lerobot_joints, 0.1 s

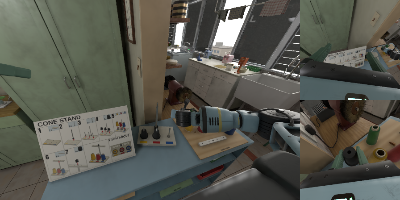R joints 85 57 -94 111 17 -79 -81, 558 -368 144, 72 -41 -56, -50 -87 0, 37. L joints 15 130 28 124 -70 35 31, 437 233 531, 78 -34 -53, -43 -90 -5, 110. Torso joints 500. Base. Head -17 34. Camera 122 -26 603, 79 -24 -56, -29 -96 0
{"right_j1.pos": 84.6, "right_j2.pos": 56.6, "right_j3.pos": -93.5, "right_j4.pos": 110.5, "right_j5.pos": 16.7, "right_j6.pos": -79.2, "right_j7.pos": -80.7, "right_grip.pos": 34, "left_j1.pos": 14.9, "left_j2.pos": 130.1, "left_j3.pos": 27.5, "left_j4.pos": 124.3, "left_j5.pos": -70.0, "left_j6.pos": 35.0, "left_j7.pos": 31.3, "left_grip.pos": 100, "t1.pos": 499.6, "forward.pos": 0.0, "left.pos": 0.0, "turn_left.pos": 0.0, "pan.pos": -17.1, "tilt.pos": 34.4}

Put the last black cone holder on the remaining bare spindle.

{"right_j1.pos": 86.3, "right_j2.pos": 59.6, "right_j3.pos": -94.6, "right_j4.pos": 118.4, "right_j5.pos": 16.2, "right_j6.pos": -76.5, "right_j7.pos": -84.1, "right_grip.pos": 31, "left_j1.pos": 15.0, "left_j2.pos": 130.1, "left_j3.pos": 27.5, "left_j4.pos": 124.3, "left_j5.pos": -70.0, "left_j6.pos": 35.1, "left_j7.pos": 31.3, "left_grip.pos": 100, "t1.pos": 499.4, "forward.pos": 0.1, "left.pos": 0.0, "turn_left.pos": 0.0, "pan.pos": -17.0, "tilt.pos": 34.4}
